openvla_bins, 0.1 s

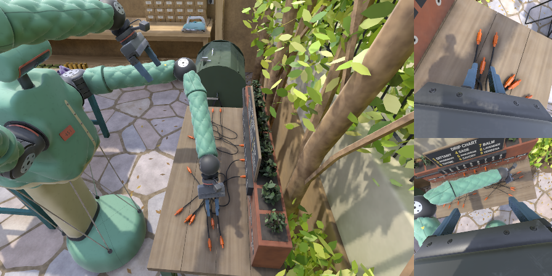R -194 -245 824, 51 66 56, -8 68 -73, 110. L 25 318 978, 7 99 11, -99 8 -9, 26. Base. Camera 1761, -1 -73 -68

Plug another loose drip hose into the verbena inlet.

128 128 128 128 128 128 255 128 128 128 128 128 128 60 128 128 128
